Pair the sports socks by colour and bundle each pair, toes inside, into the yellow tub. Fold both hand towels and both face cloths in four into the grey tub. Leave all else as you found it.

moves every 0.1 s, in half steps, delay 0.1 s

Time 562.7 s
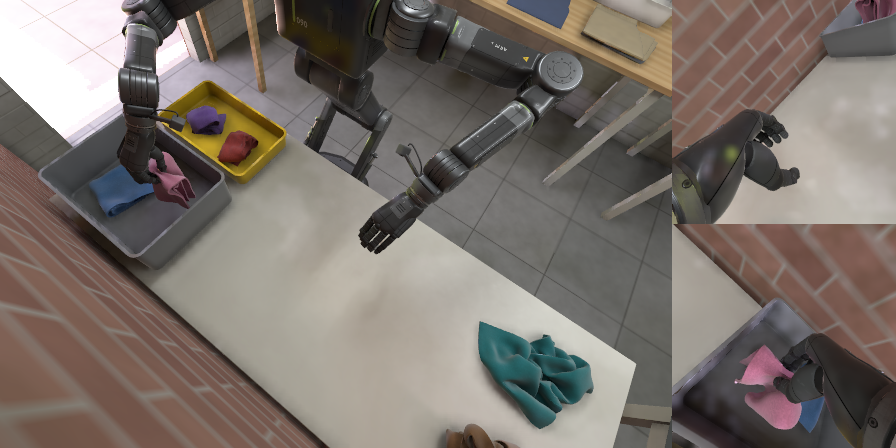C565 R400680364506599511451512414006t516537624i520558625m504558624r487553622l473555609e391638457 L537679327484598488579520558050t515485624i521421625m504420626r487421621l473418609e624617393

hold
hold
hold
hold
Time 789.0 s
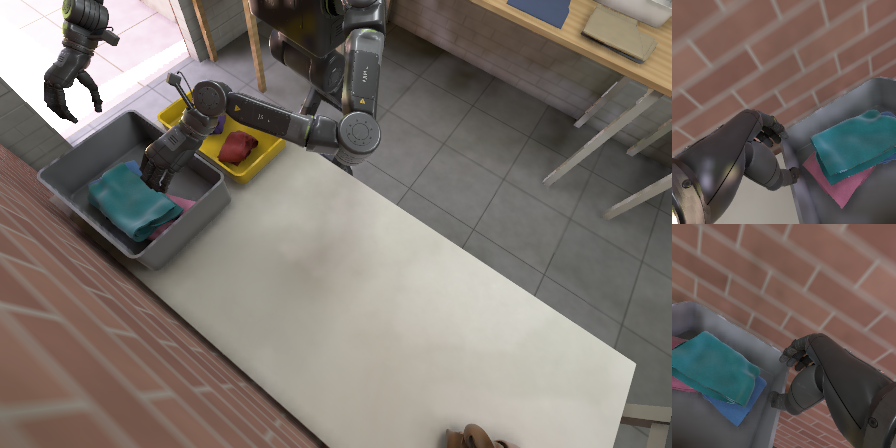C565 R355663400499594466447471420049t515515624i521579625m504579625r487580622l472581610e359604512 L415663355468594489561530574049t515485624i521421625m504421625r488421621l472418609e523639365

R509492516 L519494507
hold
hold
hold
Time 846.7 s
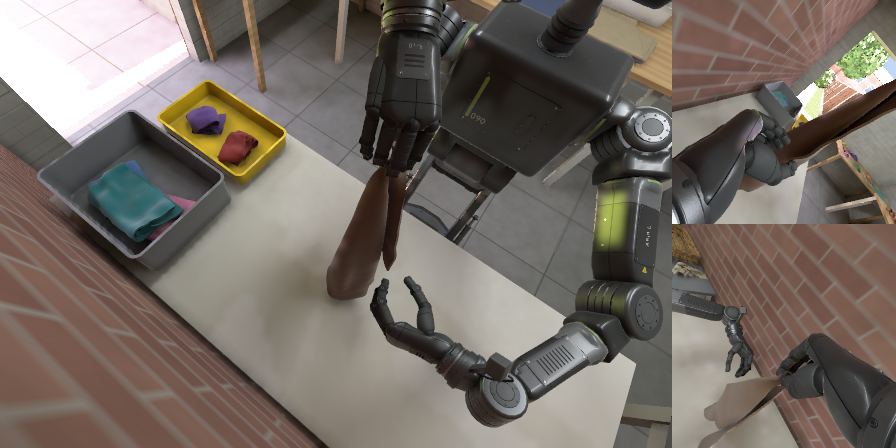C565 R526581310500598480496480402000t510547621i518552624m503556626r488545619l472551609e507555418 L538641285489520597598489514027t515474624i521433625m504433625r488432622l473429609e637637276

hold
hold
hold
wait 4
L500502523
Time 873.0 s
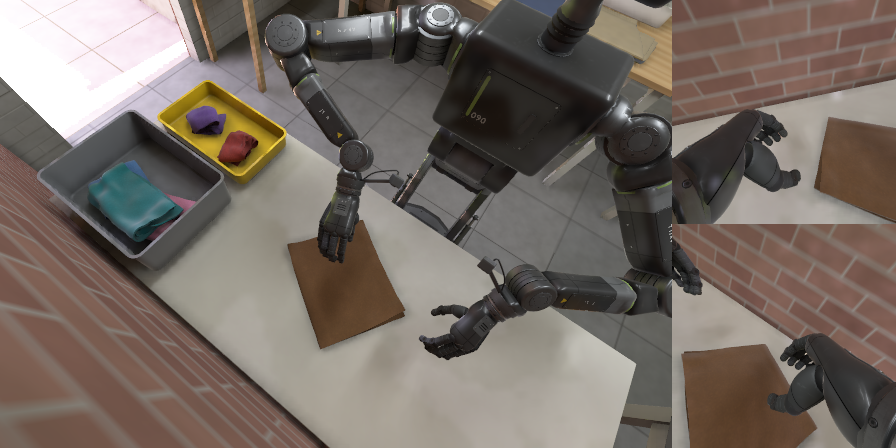C565 R518684319508594467461473412056t515512624i521582626m504583625r487583622l473586610e483626421 L568687274452587514546511588056t515489624i521417625m504417625r488417622l473414609e682655289

R492496455508476501500t500497500i500503500m500503500r500503500l500502500 L503498500518466488500t500503500i500497500m500498500r500497500l500498500
R495498455507476502500t500498500l500502500e498462453 L504498502516466488500m500498500
R501500453507476502500t500497500i500503500m500502500r500503500l500503500e502462442 L504500502512468486500t500503500i500498500m500498500r500497500l500498500
R503502452507476502500m500502500 L504502505509468485500i500498500m500498500
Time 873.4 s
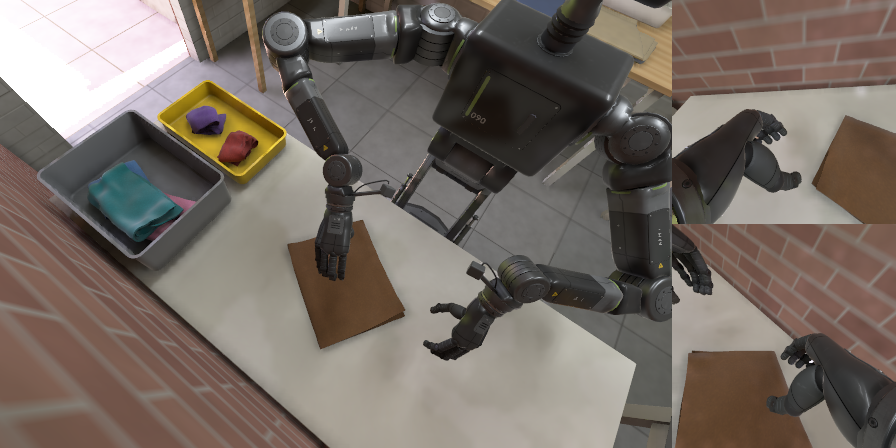C565 R517684309513596475477478405062t515508624i521585626m504586625r487586622l472589609e482620413 L569686273456589514524496597062t515492624i521414625m504414625r487414622l473412609e675659288

R509506450508476501500t500497500i500502500m500502500r500502500l500502499 L506506508506470485500t500503500i500498500m500497500r500497500l500498499
R512508447507476502500t500497500i500502500m500503500r500503500l500503499 L509506511504470486500i500498500
R518510445507474502500i500503500l500504499 L510508513503472485500t500503500i500497500m500497500r500498500l500498499
R519512447507474502500t500498500i500503500m500503500r500503500l500504498 L508508514500474484500r500498500l499496499
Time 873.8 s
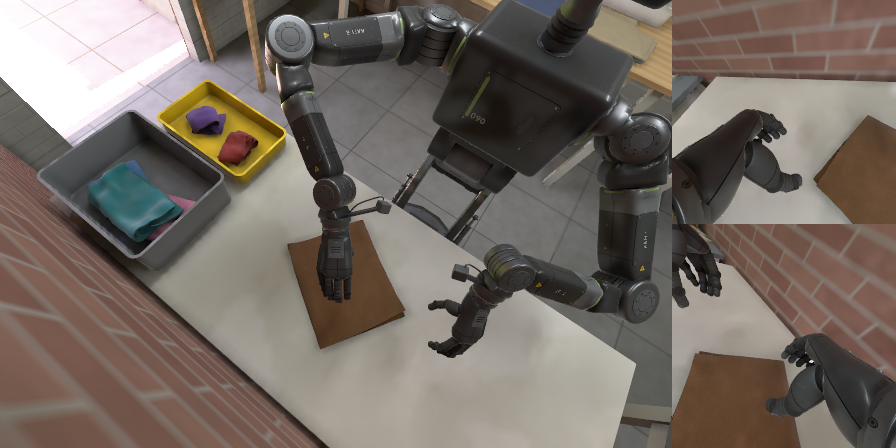C565 R519686299515597483495483402069t515505624i521588626m504589625r487589622l473589609e485611399 L570688275463592510501490599068t515494624i521412625m504411625r487411622l473412610e666662288

R519510449505478503500t500498500l500503499e538454416 L508508514498478484500t500503500i500497500m500498500r500498500l499494498
R516510456505482503500e535478431 L508510514497482487500r500498500
R519510457504484502500t500497500i500502500m500502500r500502500e523520451 L508510514496486488500t500503500i500498500m500497500r500497500l500497499
R523514449505480503500t500498500l500501500e514560466 L511514517494484487500m500498500r500498500l500498499
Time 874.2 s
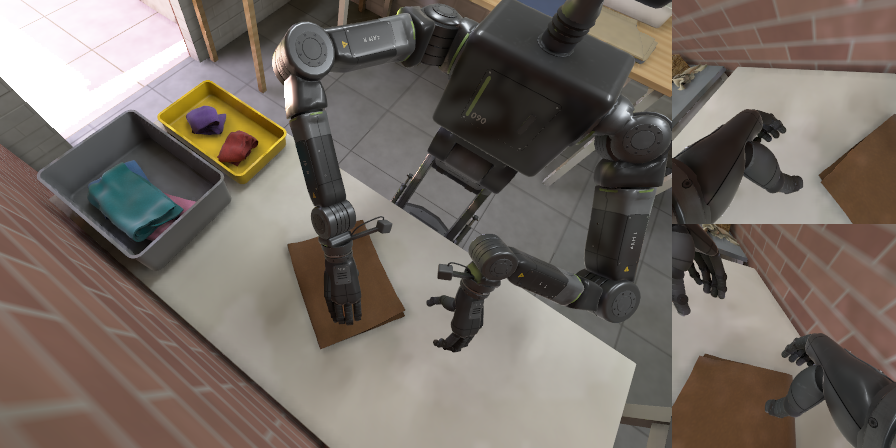C565 R523689288515598490511488401073t515503624i521591626m504591625r487591622l473593608e493602381 L572691277471596504485492598073t515497625i521409625m504409625r487409622l473408608e658664289

R529522444505474503500t500497500i500503500m500503500r500503500l500502499e519586459 L511516520493484485500t500503500i500498500m500497500r500497500l500497499
R532526441505472503500 L510520525493486485500i500498500e468494495
R537526440505472503500t500497500i500503500m501503500r500503500l500503499 L513522526493486485500t500502500i500497500m500497500r500498500l499496498e469448461
R540528438507474505500 L516524523493488485500e465416443
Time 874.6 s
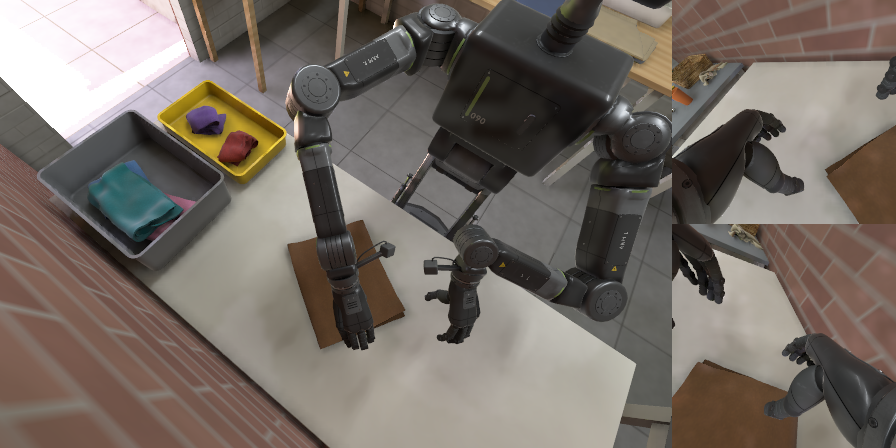C565 R529694276515599497528493404079t515500624i521594626m503594625r487595622l473593608e497617373 L575695281481598497474498596079t515501624i521406625m504406625r487405622l473405607e652666290

R539528443505476506500m500501500l499503499 L519522518495490484500t500501500m500499500r500499500e464418452
R525516467502484503500 L514514512e477454477
R508504491 L505502506499498496500e491482492
hold
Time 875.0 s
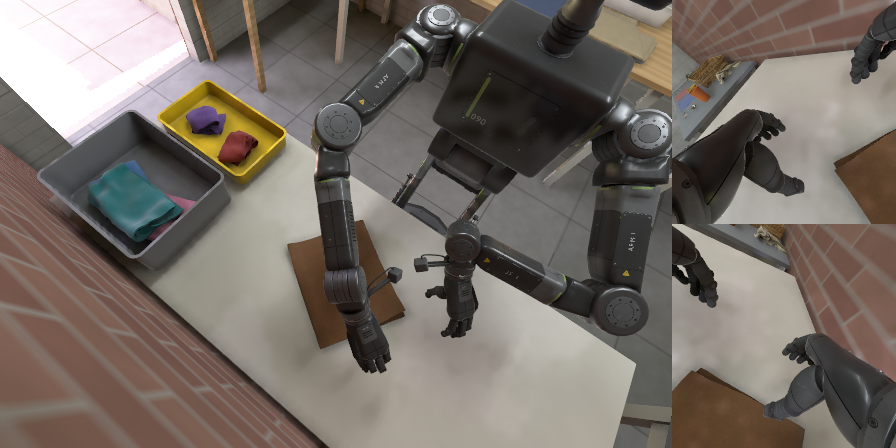C565 R536699267513599503542497409083t515498624i521596626m504595625r487596622l472596607e509628361 L578699284490599493468504595082t515502624i521405625m504405625r487404622l473407608e646652281

L498496504
hold
hold
hold
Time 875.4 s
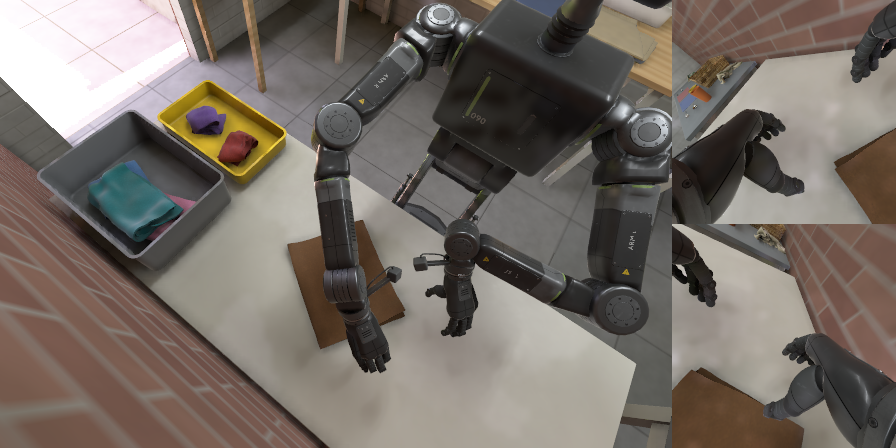C565 R536699267513599502542497409083t515498624i521596626m504595625r487596622l472596607e509628361 L578699284490599492468504595082t515502624i521405625m504405625r487404622l473407608e646651281

L500498503
hold
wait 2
B500496500
B499485501
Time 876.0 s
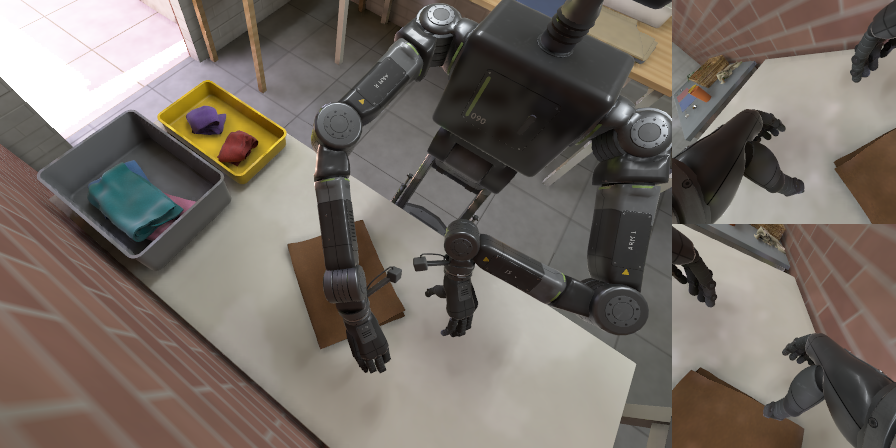C565 R536699267513599502542497409083t515498624i521596626m504595625r487596622l472596607e509628361 L578699284490599493468504595082t515502624i521405625m504405625r487404622l473407608e646652281

B499471501
B498458501
B498448501
L494496505500500500500 B498441502
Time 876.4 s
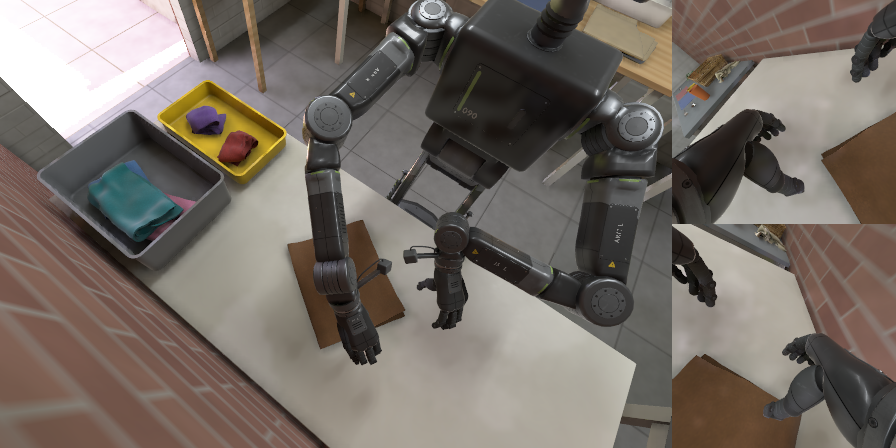C565 R528699273512599502542497409083t515498624i521596626m504595625r487596622l472596607e501628368 L570699290490599493468503595082t515502624i521405625m504405625r487404622l473407608e637652288

B498439503
B498443502
B498449502
B498460501
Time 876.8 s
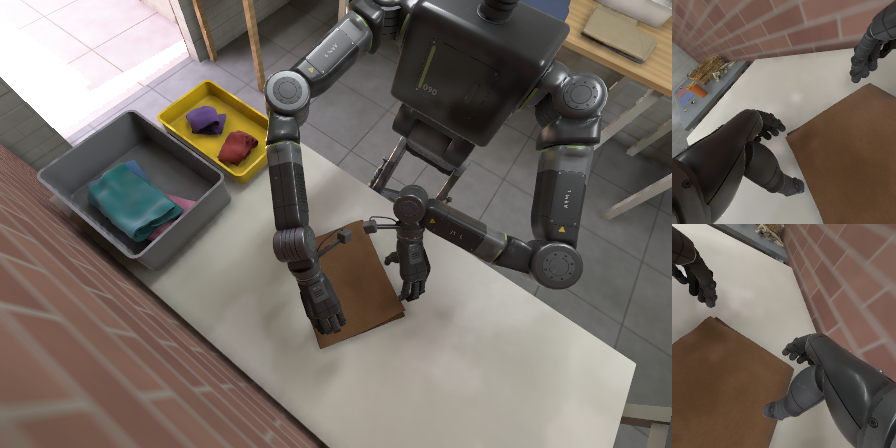C565 R509699289513599502542496409083t515498624i521596626m504595625r487596622l472596607e482628382 L550699306490599493467504594082t515502624i521405625m504405625r487404622l473407608e619652303

B499471501
B500486500
L508500497
hold
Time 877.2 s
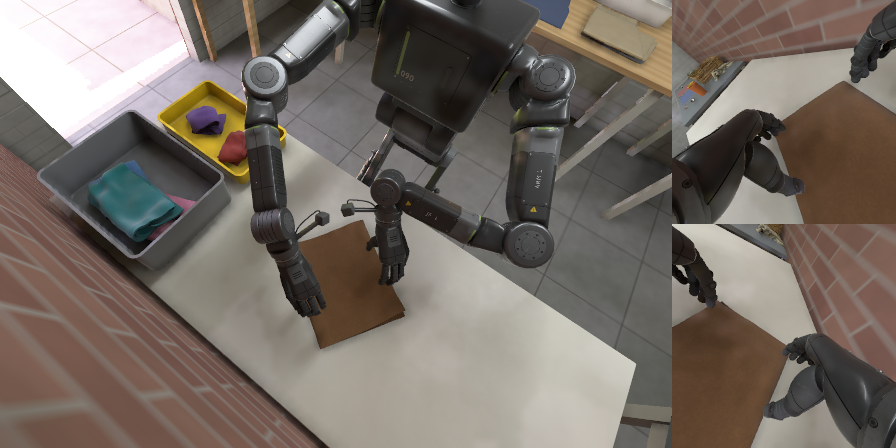C565 R499699297513599502543496410083t515498624i521596626m504595625r487596622l472596607e473628390 L540698314490599492467504594082t515502624i521405625m504405625r487404622l473407608e610651311

hold
hold
hold
hold
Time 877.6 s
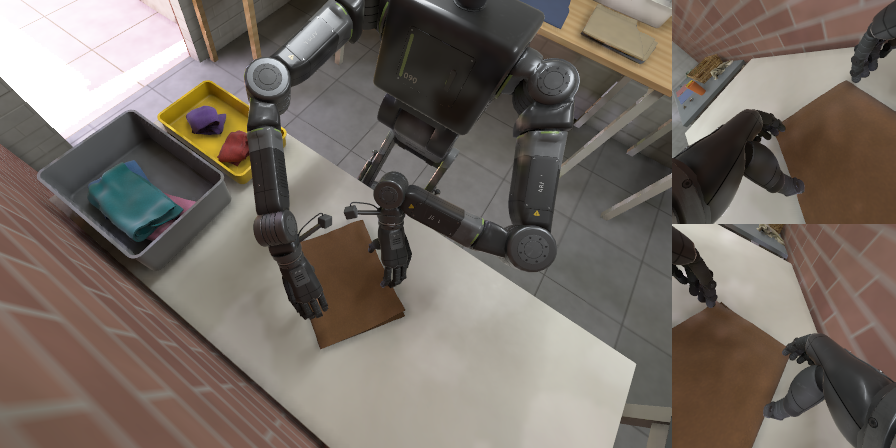C565 R500699296512599502543497410083t515498624i521596626m504595625r487596622l472596607e473628390 L542699313490599493467503594082t515502624i521405625m504405625r487404622l473407608e610652311

hold
hold
R507520509l500501500 L499520506
R512540519500502500500m500501500 L499540511t500501500i500499500m500499500r500499500
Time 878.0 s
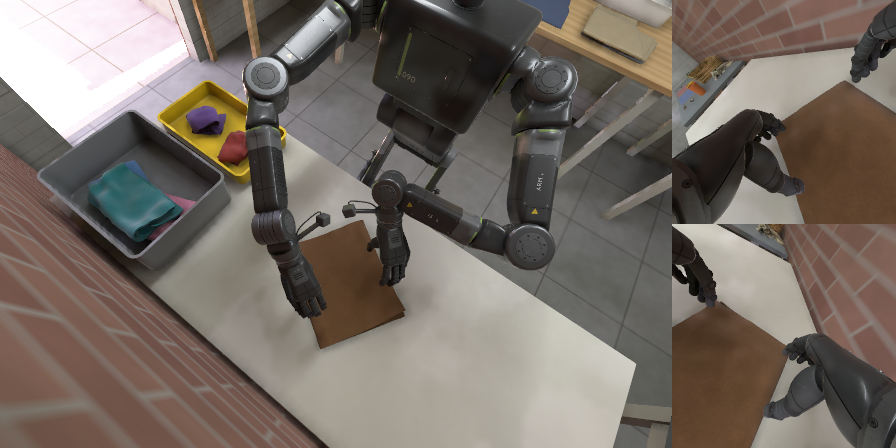C565 R500699297513599502543497410083t515498624i521596626m504595625r487596622l472596607e473628390 L541699314490599493467503594082t515502624i521405625m504405625r487404622l473407608e610652311

R513550523 L497548515
R509540518498502501500t500499500i500501500 L497542512l499496498
R507536515l500502499 L499538511
R505530509500502500500 L501530507
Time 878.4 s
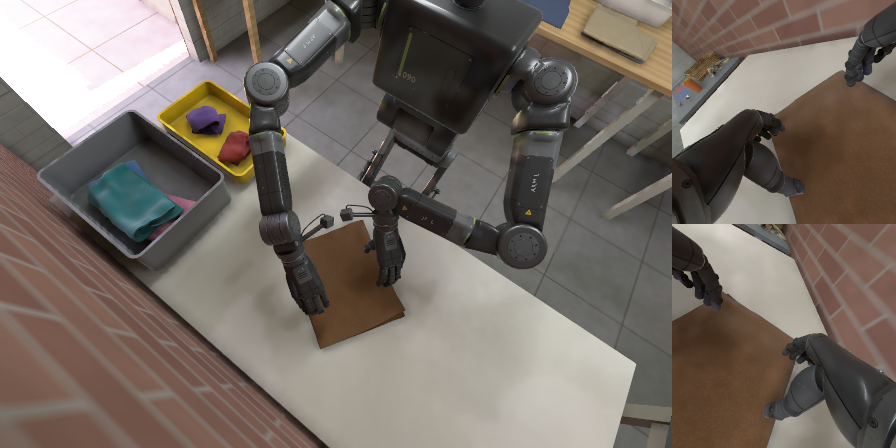C565 R502708300512599502541497409083t515498624i521596626m504596625r487596622l472595607e472633391 L541708316490599493467503594084t515503624i521404625m504404625r487404622l473407608e609656314

R504526505 L501526504
R502522503 L500522503e497504502
R500518503 L500518503
R500516503 L498514501
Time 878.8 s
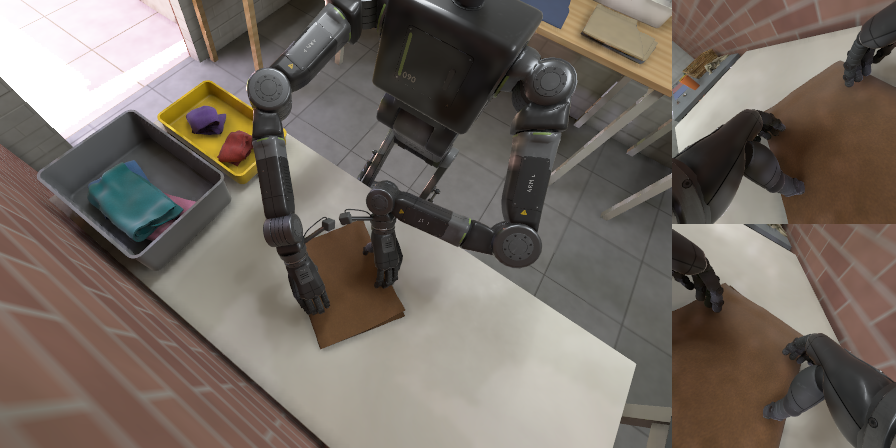C565 R503714301512599502541497409085t515497624i521597626m504596625r487596622l473596607e473637392 L541714316490599493467503594084t515503624i521404625m504404625r487404622l473406607e609658315

R501510502 L501512502
R501508502 L501508502
Rt500501500
hold
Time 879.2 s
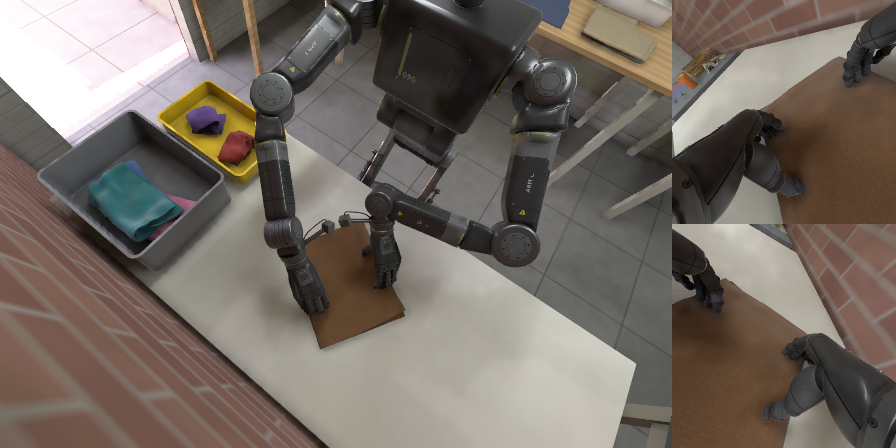C565 R503717301512599502541497409085t515496624i521597626m504596625r487596622l473596607e475639391 L541717316490599493467503594084t515503624i521404625m504404625r487404622l473406607e609659316

hold
Rm500499500r500497499l500499501 Lt500497500i500502500m500501500r500504500l499500500
Rt500512502i500495501m500496501r500495499l500497501 Lt501487501i500507501m500504500r500506500l499502501
Rt501522501i499490501m500494500 Lt501478501i500511501m500506500r500506500
Rt501528500i499487501m500492500 Lt501478500i500511500m500507500r500505500l500501500
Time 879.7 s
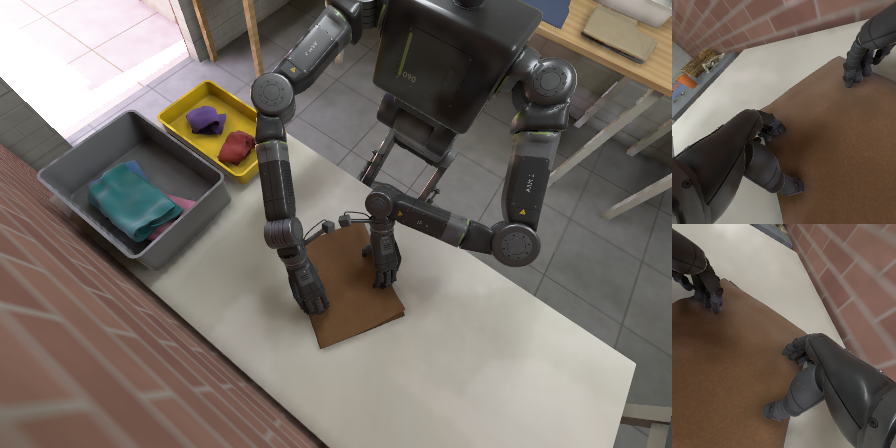C565 R503717301512599502541497409079t515500625i521594626m504594625r487592621l473593608e475639391 L540717316490599493467503594076t515498625i521408626m504406625r487407622l472409608e609659316

Rt501532497i499485500m500491500r500498500l500499501 L501504502t501479499i500511500m500508500r500505500l500503501
Rt501523496i500487499m500490500r500494500l500495501 Lt500489498i500508499m500508500r500508500l500506501
Rt500512496i500488497m500487499r500489500l500489501 Lt500496499i500504500r500506500
Rt500504498i501489498m500485499r500485500l500485501 Lt499507500i500497500m500501500r500501500l500501500
